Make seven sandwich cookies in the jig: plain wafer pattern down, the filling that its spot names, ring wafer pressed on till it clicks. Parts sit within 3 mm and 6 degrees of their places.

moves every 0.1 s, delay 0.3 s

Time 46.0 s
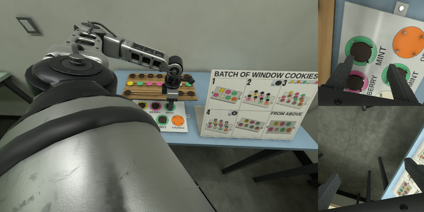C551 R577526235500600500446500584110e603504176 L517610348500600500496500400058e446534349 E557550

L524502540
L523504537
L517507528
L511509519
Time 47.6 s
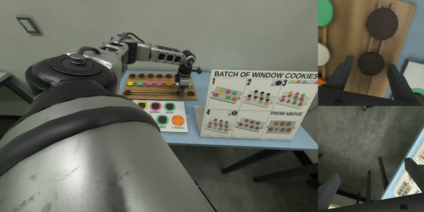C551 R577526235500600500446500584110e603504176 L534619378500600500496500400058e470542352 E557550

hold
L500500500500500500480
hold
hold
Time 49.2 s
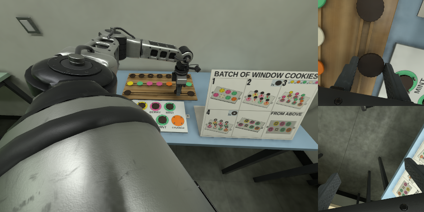C551 R577526235500600500446500584110e603504176 L527611371500600501496501400043e459538352 E557550

L464501466
L464501465
L464501465
L465501466
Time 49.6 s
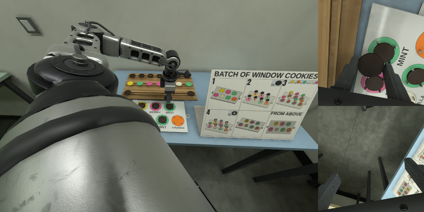C551 R577526235500600500446500584110e603504176 L511610356500600501496501400043e443533347 E557550

L466504467e474487482
L469508470
L478512478
L487514487
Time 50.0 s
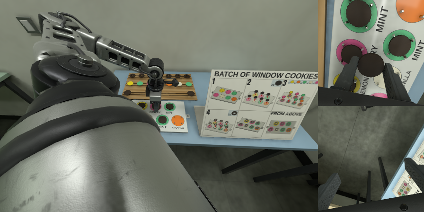C551 R577526235500600500446500584110e603504176 L496610341500600500496500400043e430526340 E557550

L495509494
hold
L500500500
hold
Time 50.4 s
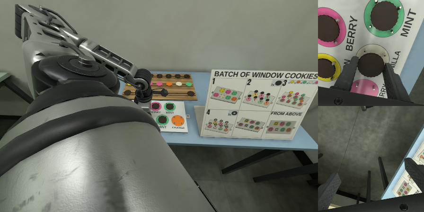C551 R577526235500600500446500584110e603504176 L486615331500600500496500400043e424522336 E557550

hold
hold
L500505500
L500510500
L499510500
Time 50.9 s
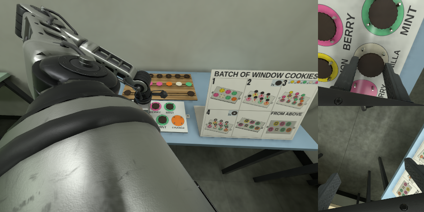C551 R577526235500600500446500584110e603504176 L485616330500600500496500400043e424522336 E557550

L499508500
L500506500
L500504500
L500502500
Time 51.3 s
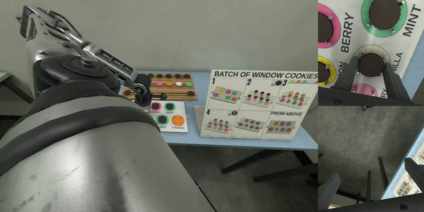C551 R577526235500600500446500584110e603504176 L485619330500600500496500400043e426523337 E557550

hold
hold
L500501500500500500515
hold
hold
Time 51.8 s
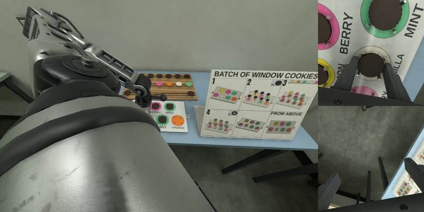C551 R577526235500600500446500584110e603504176 L485620330500600500496500400043e426524338 E557550

hold
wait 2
L498490503
L495479508
L487475519
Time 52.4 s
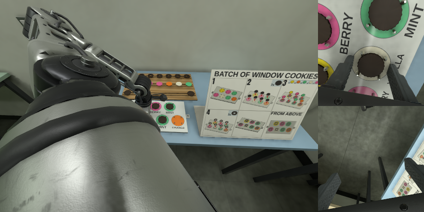C551 R577526235500600500446500584110e603504176 L485620330500600500496500400058e426524338 E557550

L479479530
L474488538
L472495541e488493485
L471499542e492497490
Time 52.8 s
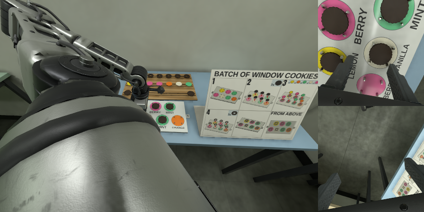C551 R577526235500600500446500584110e603504176 L481612336500600500496500400058e421520333 E557550

L471500542e495499494
L472500541
L472501541
L472502540
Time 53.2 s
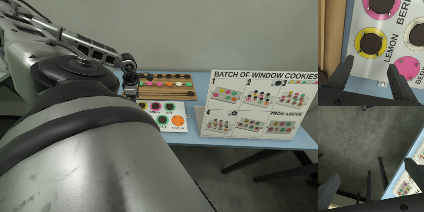C551 R577527235500600500446500584110e603504176 L469610354500600500496500400058e416516326 E557550

L474504538
L480507529
L487509519
L494506509
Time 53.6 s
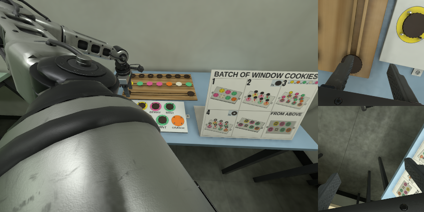C551 R577527235500600500446500584110e603504176 L457611372500600500496500400058e416516326 E557550

L498502503
hold
hold
L500507499
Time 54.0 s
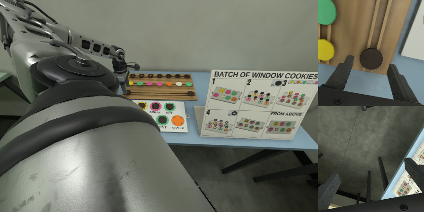C551 R577527235500600500446500584110e603504176 L452613379500600500496500400058e418518329 E557550

L500513499
L500513500
L500510500
L500506500
L500503500
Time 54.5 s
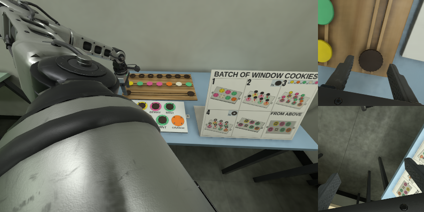C551 R577527235500600500446500584110e603504176 L452616379500600500496500400058e419519331 E557550

L500502500
hold
hold
L500500500500500500480
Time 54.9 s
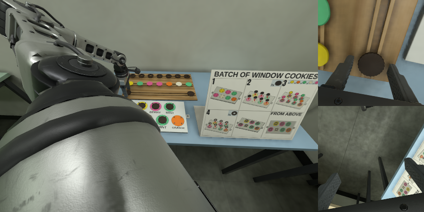C551 R577527235500600500446500584110e603504176 L452619379500600500496500400058e420520332 E557550

hold
hold
hold
L500500500500500500494
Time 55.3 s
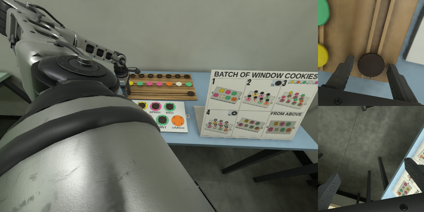C551 R577527235500600500446500584110e603504176 L452620379500600500496500400044e420520332 E557550

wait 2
L502491499e495501495
L506483496500499500500
L513480490500492500500
L522482485500485500500
L529488481500482500500
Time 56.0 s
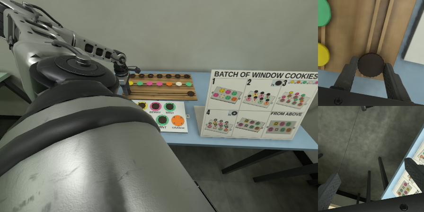C551 R577526235500600500446500584110e603504176 L452617379500600500496500400043e420520331 E557550

L532494478500481500500
L533497477499481500500
L534499477499481500500
L534500477500481500500
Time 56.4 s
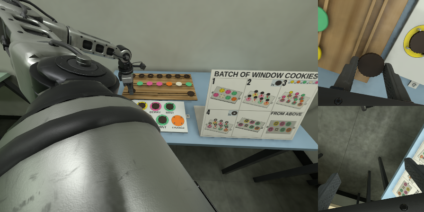C551 R577526235500600500446500584110e603504176 L463610372500600501518501402043e418518329 E557550

L534500477500481499500
L534500477500481499500
L534501476500482500500
L534501476499482500500
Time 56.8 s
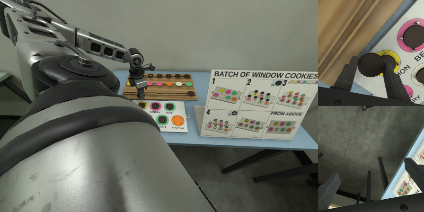C551 R577526235500600500446500584110e603504176 L477610361500600500545500411043e421519332 E557550

L533500477499481500500
L533500477500481500500
L534500477500481500500
L534500477500481500500
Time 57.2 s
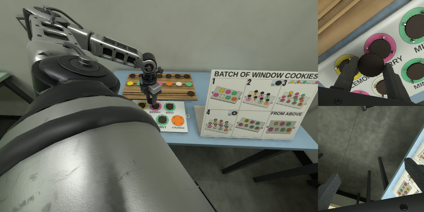C551 R577526235500600500446500584110e603504176 L492610351500600500568500427043e427523338 E557550

L534500477500481500500
L534501477500481500500
L533502477500481500500e535513513
L531505479500481499500e534512510
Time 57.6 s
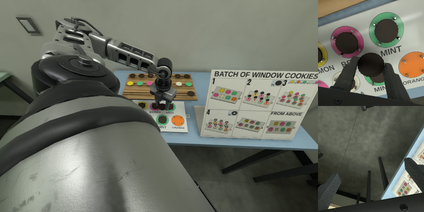C551 R577526235500600500446500584110e603504176 L507610341500600500586500449043e437530345 E557550

L527508482500481499500
L518513487500481500500
L510513493500483500500
L504508497500489500500
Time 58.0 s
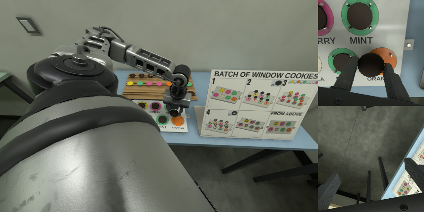C551 R577526235500600500446500584110e603504176 L521612331500600500597500475043e452537350 E557550

hold
hold
L499504500
L499509500
